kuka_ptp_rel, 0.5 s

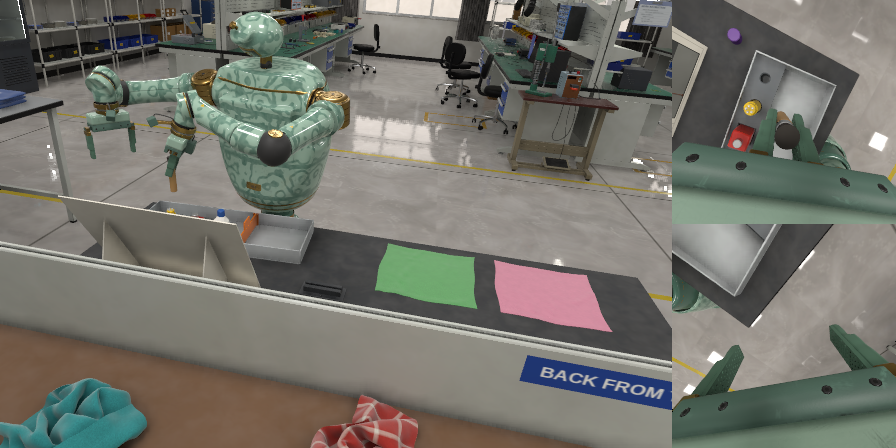R joints 74 67 -51 118 143 -139 32, 415 -340 1018, 0 0 -100, 94 -35 -1, 110. L joints 90 3 -78 102 106 -105 68, 408 -116 1002, 15 -30 -94, -89 -46 0, 19. Torso joints 300. Base. Camera 1395 884 1531, -81 -37 -45, -45 89 7

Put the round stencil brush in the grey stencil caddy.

R: PTP_REL {A1 -0.03, A2 0.06, A3 0.04, A4 0.02, A5 0.00, A6 0.04, A7 -0.06}
L: PTP_REL {A1 -7.47, A2 -6.41, A3 2.16, A4 -19.87, A5 -7.74, A6 6.09, A7 -25.46}
L: GRIP(0.3)
